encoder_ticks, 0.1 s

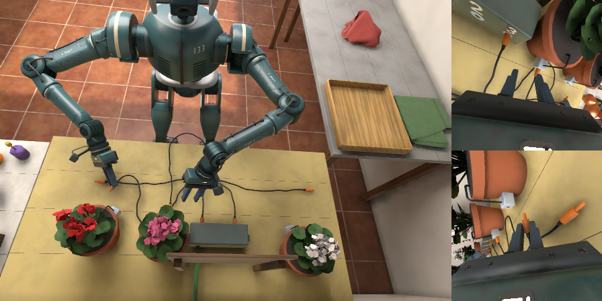R joints 52 68 -71 118 -145 37 -70, 518 -229 50, 73 33 -60, -31 -61 -72, 13. L joints 93 32 -97 91 79 -54 78, 582 58 112, 43 -34 -84, 13 -89 43, 36. Torso joints 326. Base. Camera 833 79 966, -46 11 -88, 0 99 12
2640,2823,1238,3394,395,2463,1248,13,3106,2410,947,3088,2943,1432,2931,36,326,0,0,2048

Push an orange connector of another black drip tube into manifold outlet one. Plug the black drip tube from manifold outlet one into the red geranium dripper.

2647,2794,1239,3382,393,2481,1249,0,3081,2345,976,3042,2961,1496,3009,37,327,0,0,2048
